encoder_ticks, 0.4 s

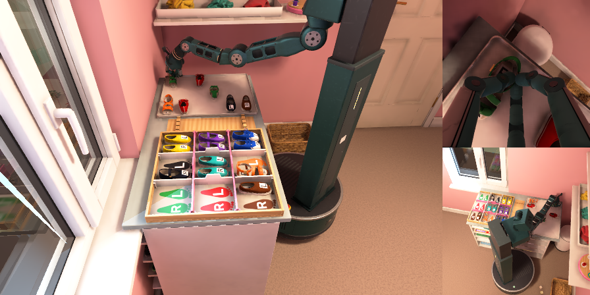R joints -30 62 41 1 -54 137, 718 295 47, 43 -24 -87, -48 -88 0, 0, tips 0 -10 152, 6 4 150, -6 4 150. Torso joints 442. Base. Camera -562 1078 758, 57 -50 -65, -66 -75 -1
1710,2751,2511,2059,1430,3608,0,0,-10,152,6,4,150,-6,4,150,442,0,0,2048

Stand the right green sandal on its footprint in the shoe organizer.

1709,2774,2561,2057,1358,3610,30,0,18,132,-22,-13,124,22,-13,125,442,0,0,2048
